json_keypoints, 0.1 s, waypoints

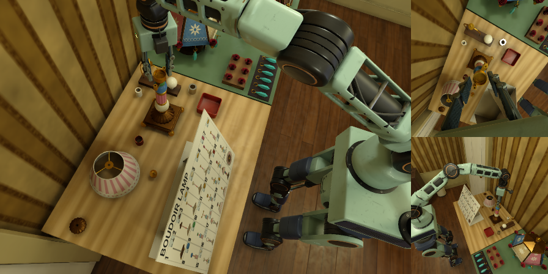R 677 -92 286, -1 0 -100, -76 -65 0, 47. Base. Camera 457 373 929, 3 -43 -90, -95 -30 11
{"arm": {"points": [677.8, -92.4, 406.5, 702.5, -70.2, 286.3, 651.4, -114.1, 286.6]}, "base": [0.0, 0.0, 0.000]}

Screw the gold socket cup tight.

{"arm": {"points": [677.6, -92.7, 407.2, 687.6, -83.2, 287.2, 665.9, -101.4, 287.2]}, "base": [0.0, -0.5, 0.000]}
